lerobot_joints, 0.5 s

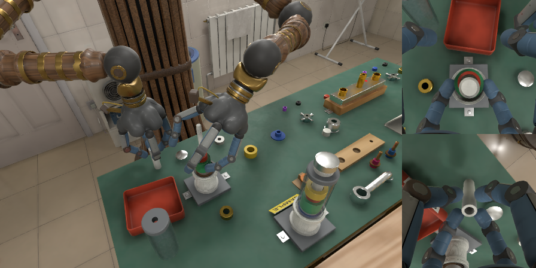R joints 43 73 -101 112 70 -86 -29, 591 -118 82, 0 1 -100, -18 98 1, 30, tips 0 -25 178, 25 0 178, 1 24 177, -24 0 178. L joints 42 57 -82 96 80 -64 100, 723 -8 140, 11 -66 -74, -61 -64 47, 90, tips 0 69 179, 70 0 179, 2 -41 180, -41 1 180. Torso joints 405. Base. Camera 1146 -83 601, -73 16 -67, 30 95 -10
{"right_j1.pos": 42.6, "right_j2.pos": 73.1, "right_j3.pos": -101.0, "right_j4.pos": 112.3, "right_j5.pos": 70.2, "right_j6.pos": -86.2, "right_j7.pos": -28.6, "right_grip.pos": 15, "right_thumb_x.pos": 0.0, "right_thumb_y.pos": -25.1, "right_thumb_z.pos": 177.9, "right_index_x.pos": 24.7, "right_index_y.pos": -0.4, "right_index_z.pos": 177.7, "right_middle_x.pos": 0.5, "right_middle_y.pos": 24.0, "right_middle_z.pos": 177.4, "right_ring_x.pos": -24.5, "right_ring_y.pos": 0.0, "right_ring_z.pos": 178.0, "left_j1.pos": 41.8, "left_j2.pos": 56.9, "left_j3.pos": -81.8, "left_j4.pos": 95.9, "left_j5.pos": 80.1, "left_j6.pos": -64.5, "left_j7.pos": 100.1, "left_grip.pos": 46, "left_thumb_x.pos": 0.0, "left_thumb_y.pos": 69.4, "left_thumb_z.pos": 178.7, "left_index_x.pos": 69.9, "left_index_y.pos": 0.3, "left_index_z.pos": 178.7, "left_middle_x.pos": 1.9, "left_middle_y.pos": -40.7, "left_middle_z.pos": 179.5, "left_ring_x.pos": -40.9, "left_ring_y.pos": 1.4, "left_ring_z.pos": 179.6, "t1.pos": 405.3, "forward.pos": 0.0, "left.pos": 0.0, "turn_left.pos": 0.0}

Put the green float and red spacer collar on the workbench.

{"right_j1.pos": 43.6, "right_j2.pos": 73.9, "right_j3.pos": -98.8, "right_j4.pos": 113.6, "right_j5.pos": 72.1, "right_j6.pos": -87.0, "right_j7.pos": -28.5, "right_grip.pos": 18, "right_thumb_x.pos": 0.0, "right_thumb_y.pos": -27.8, "right_thumb_z.pos": 179.1, "right_index_x.pos": 27.1, "right_index_y.pos": -0.4, "right_index_z.pos": 178.1, "right_middle_x.pos": 0.5, "right_middle_y.pos": 27.3, "right_middle_z.pos": 178.5, "right_ring_x.pos": -27.3, "right_ring_y.pos": 0.0, "right_ring_z.pos": 178.5, "left_j1.pos": 41.7, "left_j2.pos": 57.9, "left_j3.pos": -81.1, "left_j4.pos": 96.8, "left_j5.pos": 80.7, "left_j6.pos": -65.1, "left_j7.pos": 101.3, "left_grip.pos": 39, "left_thumb_x.pos": 0.0, "left_thumb_y.pos": 69.5, "left_thumb_z.pos": 178.7, "left_index_x.pos": 69.3, "left_index_y.pos": 0.3, "left_index_z.pos": 178.6, "left_middle_x.pos": -1.4, "left_middle_y.pos": -34.9, "left_middle_z.pos": 177.7, "left_ring_x.pos": -35.7, "left_ring_y.pos": -2.6, "left_ring_z.pos": 177.8, "t1.pos": 405.2, "forward.pos": 0.0, "left.pos": 0.0, "turn_left.pos": 0.0}
